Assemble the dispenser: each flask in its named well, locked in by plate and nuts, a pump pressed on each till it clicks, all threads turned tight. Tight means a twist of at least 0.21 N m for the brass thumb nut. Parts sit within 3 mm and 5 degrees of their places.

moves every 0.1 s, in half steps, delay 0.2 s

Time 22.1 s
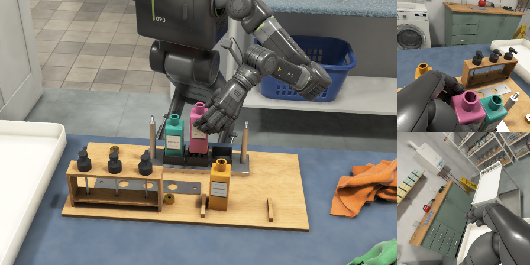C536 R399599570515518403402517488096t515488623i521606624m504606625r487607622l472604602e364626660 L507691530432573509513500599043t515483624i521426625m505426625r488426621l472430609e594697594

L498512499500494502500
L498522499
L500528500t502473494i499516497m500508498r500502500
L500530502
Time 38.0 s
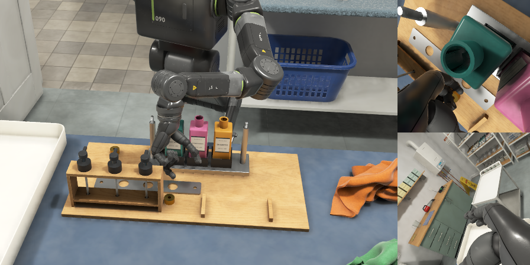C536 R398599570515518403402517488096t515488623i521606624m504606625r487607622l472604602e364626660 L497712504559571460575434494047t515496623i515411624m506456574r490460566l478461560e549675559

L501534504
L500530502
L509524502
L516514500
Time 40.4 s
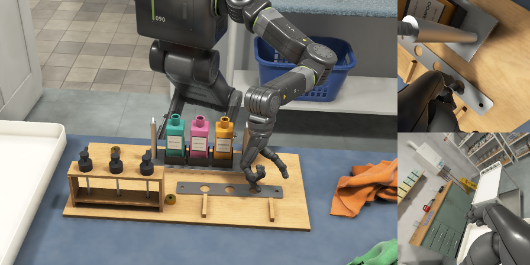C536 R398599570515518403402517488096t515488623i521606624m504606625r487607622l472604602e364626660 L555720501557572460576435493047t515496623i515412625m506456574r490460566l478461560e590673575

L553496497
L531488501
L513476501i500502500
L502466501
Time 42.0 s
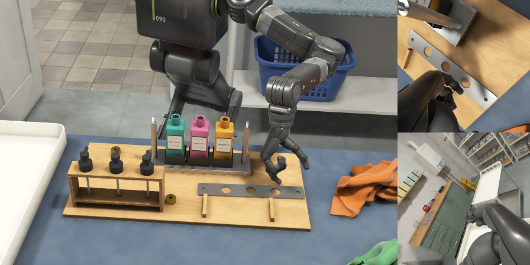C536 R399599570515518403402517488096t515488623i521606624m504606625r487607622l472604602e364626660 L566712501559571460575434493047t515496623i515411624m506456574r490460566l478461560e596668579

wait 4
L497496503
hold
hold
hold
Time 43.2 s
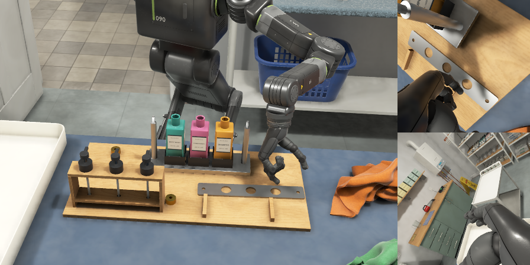C536 R399599570515518403402517488096t515488623i521606624m504606625r487607622l472604602e364626660 L565713501559570460575434494047t515496623i515411624m506456574r490460566l478461560e595668578

L507524502
L515516502
L523506501
L535500502
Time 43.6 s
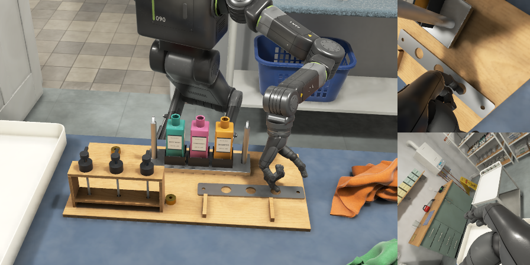C536 R399599570515518403402517488096t515488623i521606624m504606625r487607622l472604602e364626660 L567720501559570460575434494047t515496623i515411624m506456574r490460566l478461560e596670580

L552498502i501500501
L566500500500500500500
L574500500
L570502501i502503501
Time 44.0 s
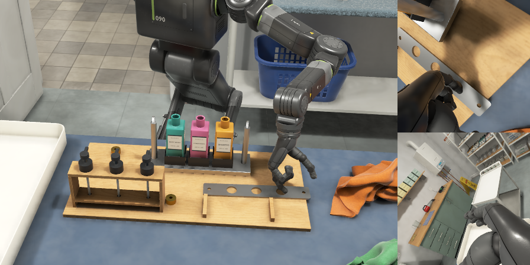C536 R398599570515518403402517488096t515488623i521606624m504606625r487607622l472604602e364626660 L573720501558571460575434494048t515496623i514409623m506456574r490460566l478461560e598669582

L549496500
L529486499
L510474500i501502500
L502466501
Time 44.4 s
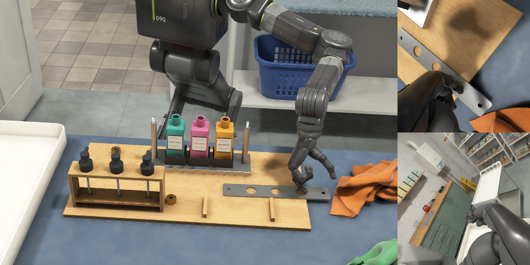C536 R399599570515518403402517488096t515488623i521606624m504606625r487607622l472604602e364626660 L585720501558571460576435494047t515495623i515410624m506456574r490460566l478461560e602666586

L499474502
Li499499500
hold
hold
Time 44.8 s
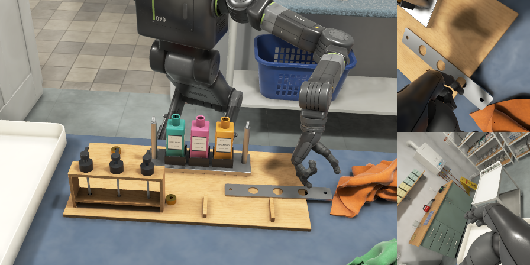C536 R399599570515518403402517488096t515488623i521606624m504606625r487607622l472604602e364626660 L586715500558571460575434494046t515495623i516412624m506456574r490460566l478461560e603665586

L492492502500496502500t500497496i500504492
L488486501500490506500t500496493
L482484500499482511500t500496493i500504492
L482488500499474515500t500495491i500504492e497494495
L481492499499470519500t500494495i500503499
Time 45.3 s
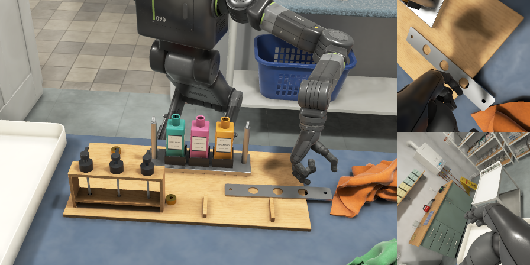C536 R399599570515518403402517488096t515488623i521606624m504606625r487607622l472604602e364626660 L585714500558572463577436497041t515492618i515416617m506456574r490460566l478461560e603665585

L481496499499468521500t500487498i501511498m500500498r500500498l501500498
L482498500499466521500t500498499i500501500m500500499r501500500l501500500
L482496500499466521500t500494499i501507497m500500498r500500499l501500499
L484496500499466521500t501490497i502510496m500500497r500500497l500500497
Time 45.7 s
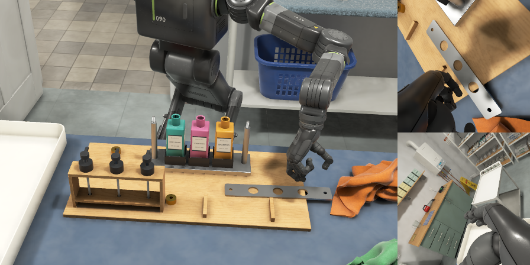C536 R399599570515518403402517488096t515488623i521606624m504606625r487607622l472604602e364626660 L581713500555580475584447515028t515483613i516424614m506456573r490460565l479461559e602665584

L484498500499468521500t500504498i500496498m500500501r500500501l500500501
L484498500499468521500t500503499i499497499m500500501r500500501l500500501
L484498500499468519500t500508498i499491499m500500503
L484498500499466521500t499505499i499496500r500500501
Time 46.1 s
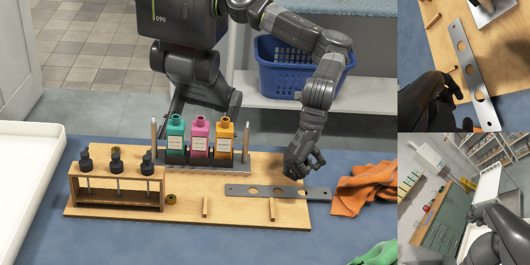C536 R399599570515518403402517488096t515488623i521606624m504606625r487607622l472604602e364626660 L577714501546588488584461537027t516482610i516424610m506456573r490460565l479461559e602665585

L484500500499466521500
L484498500499466521500
L484498502499468519500t500501500
L484500502499468519500
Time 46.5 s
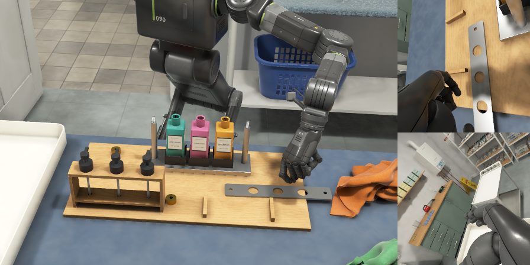C536 R399599570515518403402517488096t515488623i521606624m504606625r487607622l472604602e364626660 L574714501536593496579472555033t515486609i515420610m506456574r490460566l479461559e602665585

L484500502499466521500
L484502502499466521500
L486500501499468521500
L486502501499468521500
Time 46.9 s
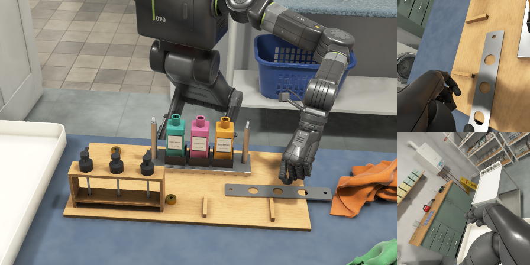C536 R399599570515518403402517488096t515488623i521606624m504606625r487607622l472604602e364626660 L570715501522597503567483572034t515487609i515420610m506456574r490460566l479461559e604665587

L486500501499468521500
L484502502499466521500
L484502502499466521500
L486504503499466521500
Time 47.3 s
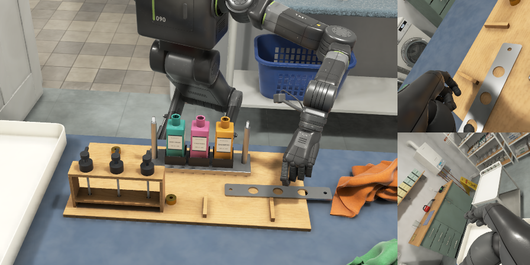C536 R399599570515518403402517488096t515488623i521606624m504606625r487607622l472604602e364626660 L566716501505600506548492587034t515487609i515420610m506456574r490460566l479461559e606664590

L484504504499468521500
L486504503500468518500
L486504501500468518500
L484504502499468519500
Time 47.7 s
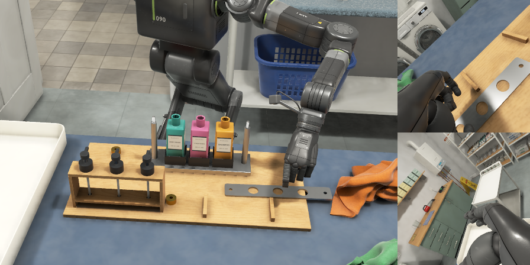C536 R399599570515518403402517488096t515488623i521606624m504606625r487607622l472604602e364626660 L563717501490599506530497596034t515487609i515420610m506456574r490460566l479461559e608663592

L483506504499470519500
L484508504499478515500
L488510503500486508500
L490508502
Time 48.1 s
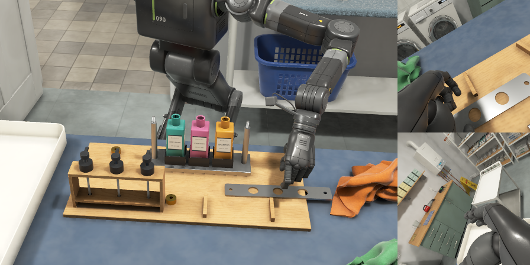C536 R399599570515518403402517488096t515488623i521606624m504606625r487607622l472604602e364626660 L560718501477597502508500600034t515487609i515420610m506456574r490460566l479461559e609662594

L494502501500498502500
hold
hold
L498510500
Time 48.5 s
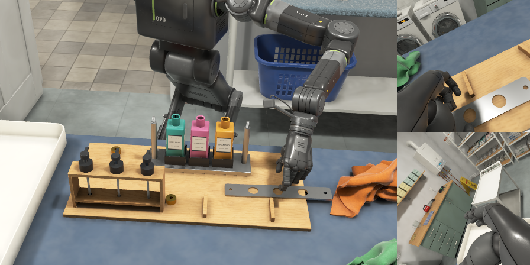C536 R399599570515518403402517488096t515488623i521606624m504606625r487607622l472604602e364626660 L559720502474597501504500600034t515487609i515420610m506456574r490460566l479461559e609662594

L498522500500498498500
L497532503
L496532501
L496530501
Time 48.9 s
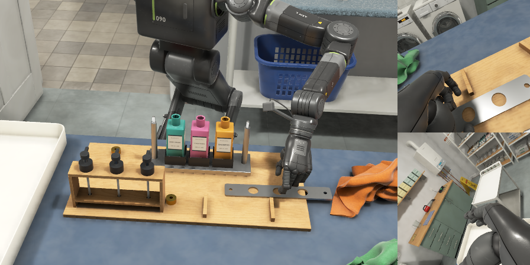C536 R399599570515518403402517488096t515488623i521606624m504606625r487607622l472604602e364626660 L559724502475597501503500600034t515487609i515420610m506456574r490460566l479461559e609664594

L496520501
L497514503
L499508502
L499504502
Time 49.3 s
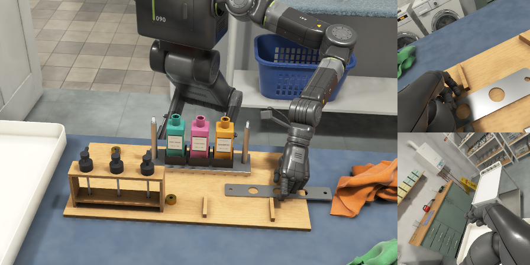C536 R399599570515518403402517488096t515488623i521606624m504606625r487607622l472604602e364626660 L558729501474597501503500600034t515487609i515420610m506456574r490460566l479461559e608665593

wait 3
L498500500
L498502500
L498504500
L498498500
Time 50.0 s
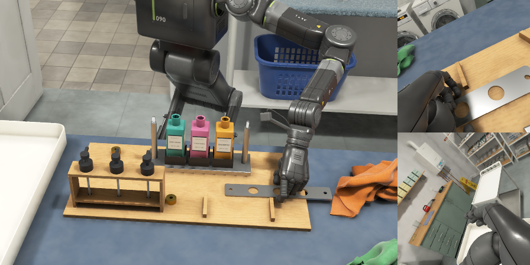C536 R399599570515518403402517488096t515488623i521606624m504606625r487607622l472604602e364626660 L558730502475597501503500600034t515487609i515420610m506456574r490460566l479461559e608666593

Lt500500501
hold
hold
L499498502
hold
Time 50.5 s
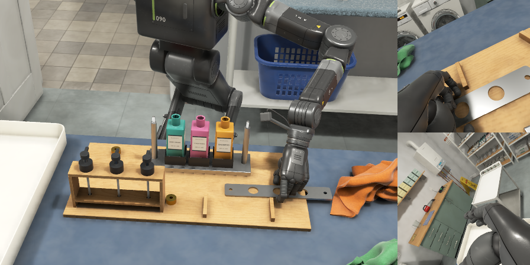C536 R399599570515518403402517488096t515488623i521606624m504606625r487607622l472604602e364626660 L558730502475597501503500600034t515487610i515420610m506456574r490460566l479461559e608666593

Lt501495497i501505497
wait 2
Lt501497499i501504500
Lt501495499i501505500
Li500501500
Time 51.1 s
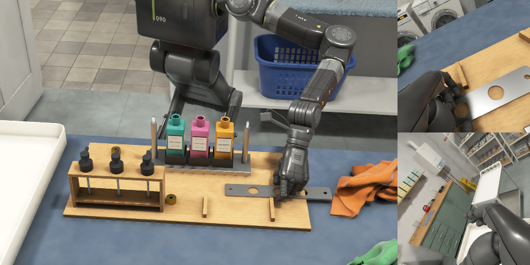C536 R399599570515518403402517488096t515488623i521606624m504606625r487607622l472604602e364626660 L558730502475597501503500600026t516482607i516425608m506456574r490460566l479461559e608666593

Lt500499500i500502499
L498498500t500497499i500504498m500500498r500500499l500500499
L498500500t500495499i501507498m500500497r500500497l500500497
Li501508498m500500497l501500497
L498502500t500494499m500500497r500500497
Lm500500497r500500497l501499498
Li501507498m500500497l501499498
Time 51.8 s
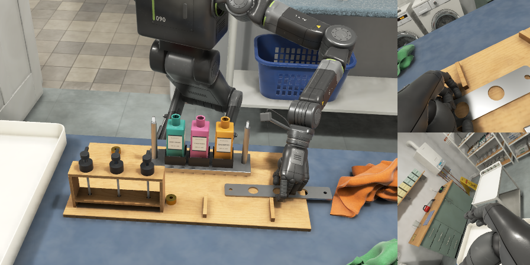C536 R399599570515518403402517488096t515488623i521606624m504606625r487607622l472604602e364626660 L558730501475597501503500600026t516481607i516426608m506456571r490460563l479461556e608666593

Lm500500497r500500497l500500498
Lm500500497r500500497l500500498
hold
Lt500493498m500500497r499499498l500499498
hold
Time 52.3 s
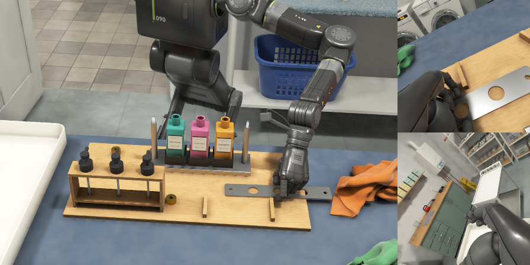C536 R399599570515518403402517488096t515488623i521606624m504606625r487607622l472604602e364626660 L558730501475597501503500600026t516481607i516426608m506456566r490460558l479460553e608666593

hold
L498498500m500499498r500499498l500499499
hold
L499496502
L499492502r500498499
L498488500
L498480500
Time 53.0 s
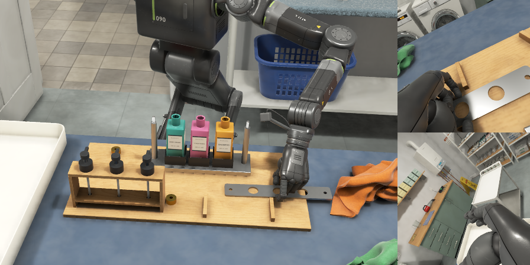C536 R399599570515518403402517488096t515488623i521606624m504606625r487607622l472604602e364626660 L558730502475597501503500600026t516481607i516426608m506455563r490459556l478459551e608666593

L499472502498500500500
L499464502
L500454502
L498446500
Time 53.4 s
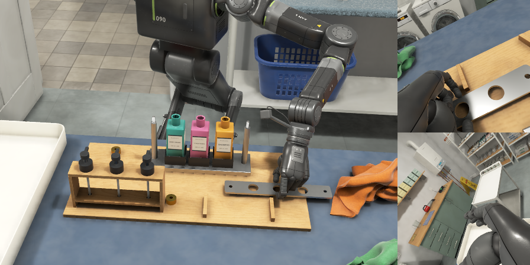C536 R399599570515518403402517488096t515488623i521606624m504606625r487607622l472604602e364626660 L558727502474597501503500600026t516481607i516426608m506455563r490457556l478459551e608665593

L498450500
L499460502
L500476502
hold
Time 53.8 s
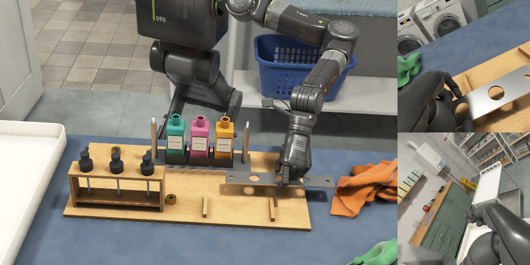C536 R399599570515518403402517488096t515488623i521606624m504606625r487607622l472604602e364626660 L558718502474597500503501600026t516481607i516426608m506455563r490457556l478459551e610662594

hold
hold
L496482501
L497462503
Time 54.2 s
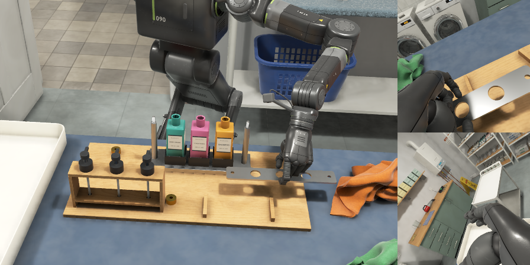C536 R399599570515518403402517488096t515488623i521606624m504606625r487607622l472604602e364626660 L558716502474597500503500600026t516481607i516426608m506455563r490457556l478459551e610661594

L499436502
L495420503
L484414510
L467420518
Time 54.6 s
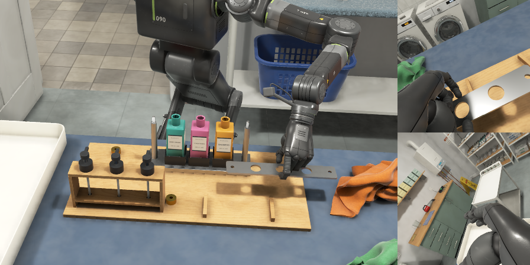C536 R399599570515518403402517488096t515488623i521606624m504606625r487607622l472604602e364626660 L558707502474597500503501600026t516481607i516426608m506455563r490457556l478459551e610659595

L448430530500502500500
L427436539
L413448546
L405458548502502500500
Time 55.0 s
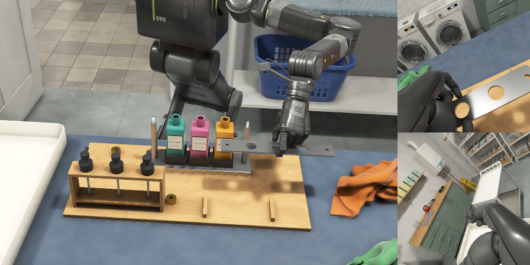C536 R399599570515518403402517488096t515488623i521606624m504606625r487607622l472604602e364626660 L550692506474597500504501600026t516481607i516426608m506455563r490457556l478459551e609659593

L401472551
L400480552500502498500
L400488552500502498500e457524453
L400494552
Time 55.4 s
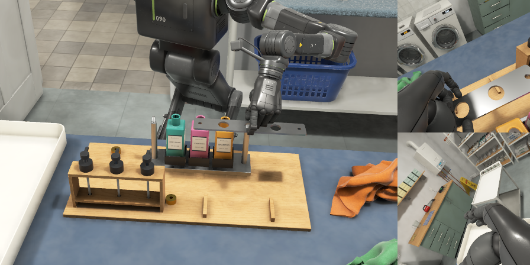C536 R399599570515518403402517488096t515488623i521606624m504606625r487607622l472604602e364626660 L531685516475597501505500600026t516481607i516426608m506455563r490457556l478459551e603664586

L407504550500502500500
L416512545
L440518533500502500500
L464518519
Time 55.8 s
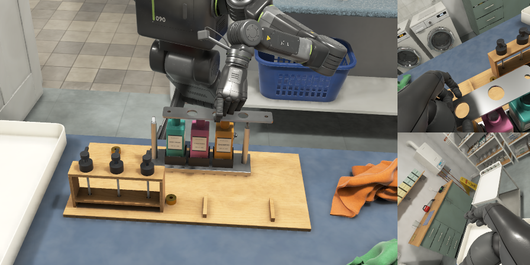C536 R399599570515518403402517488096t515488623i521606624m504606625r487607622l472604602e364626660 L514685525475597501505501600026t516481607i516426608m506455563r490457556l478459551e595668578

L486512510
hold
hold
hold
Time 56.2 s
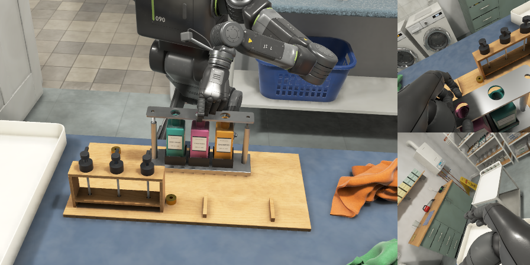C536 R398599570515518403402517488096t515488623i521606624m504606625r487607622l472604602e364626660 L505689530475597501506501600026t516481607i516426608m506455563r490457556l478459551e590672574

hold
hold
hold
L500498502
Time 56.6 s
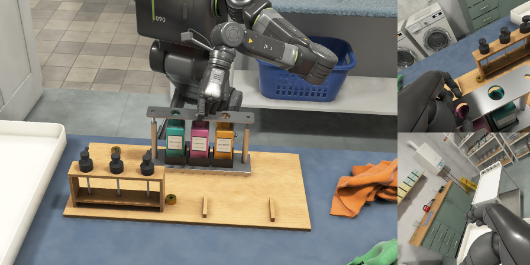C536 R398599570515518403402517488096t515488623i521606624m504606625r487607622l472604602e364626660 L505689530475597501506501600026t516481607i516426608m506455563r490457556l478459551e590672575

hold
hold
hold
L500502502
L502508501500500498500
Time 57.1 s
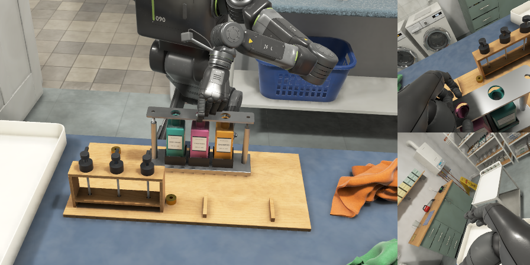C536 R398599570515518403402517488096t515488623i521606624m504606625r487607622l472604602e364626660 L506689530475597501506501600026t516481607i516426608m506455563r490457556l478459551e590672575

L500512502
L500512502
L499512502
L500512502
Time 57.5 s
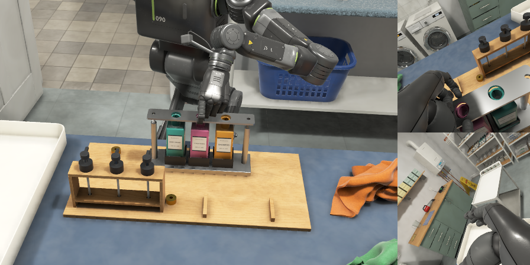C536 R398599570515518403402517488096t515488623i521606624m504606625r487607622l472604602e364626660 L506691530476597501506501600026t516481607i516426608m506455563r490457556l478459551e590673575

L500512502
L500512502
L500512502
L500510502
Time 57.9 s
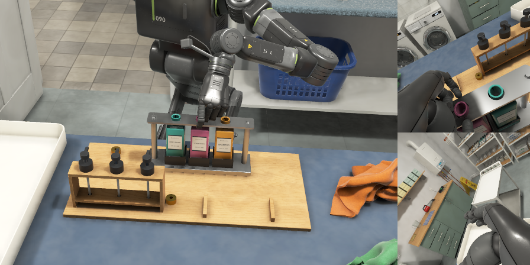C536 R398599570515518403402517488096t515488623i521606624m504606625r487607622l472604602e364626660 L506694530476597501506501600026t516481607i516426608m506455563r490457556l478459551e591674576

hold
hold
hold
Lt500497499i501504499
